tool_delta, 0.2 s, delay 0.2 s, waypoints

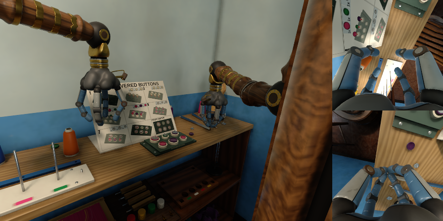R 254 325 866, 1 100 1, -11 -1 99, 8, tips 0 -12 178, 15 -1 179, 0 15 179, -15 0 179. L -227 221 617, 0 100 0, 99 0 15, 70, tips 0 45 179, 45 0 179, 0 -45 179, -45 0 179. Base. Camera 392, 1 29 96, 100 -4 0

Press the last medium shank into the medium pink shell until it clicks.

R588454494501501500492t500503498i494500497m500495497r506500497 L500500500500500500499t500499500i500500500m500500500r500500500 B500500500
